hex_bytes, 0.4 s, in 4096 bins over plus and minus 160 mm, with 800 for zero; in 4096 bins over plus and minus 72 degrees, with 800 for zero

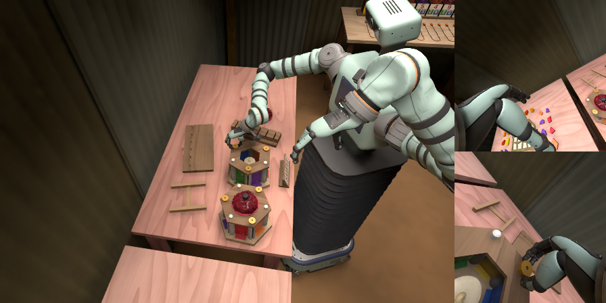R 2 967 870, 0 100 0, -100 0 7, 22, tips 4 21 103, 21 54 105, 5 57 105. L 173 458 393, 0 100 0, 97 0 24, 81, tips 13 10 103, 18 -89 104, 3 -90 105. Base. Camera 1987, -3 76 66, 100 3 0

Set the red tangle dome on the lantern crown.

7FC80180080080080089885C7D180D7F385A80080083E8008087FF7FE800800800000800800800800800800800800800800800800
